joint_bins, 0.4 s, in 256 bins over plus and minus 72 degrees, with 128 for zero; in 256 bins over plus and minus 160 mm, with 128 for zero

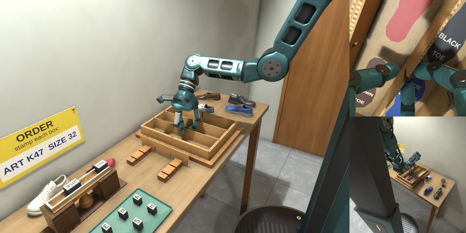R joints 14 13 78 42 -85 97, 476 -18 868, 2 3 -100, -39 -92 -4, 21, tips 0 -21 152, 16 9 152, -16 9 152. Torso joints 813. Base. Camera 312 728 1356, 23 -84 -49, -97 -23 -6

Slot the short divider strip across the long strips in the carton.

128 127 135 128 123 133 38 128 128 128 128 128 128 128 128 128 128 128 128 128
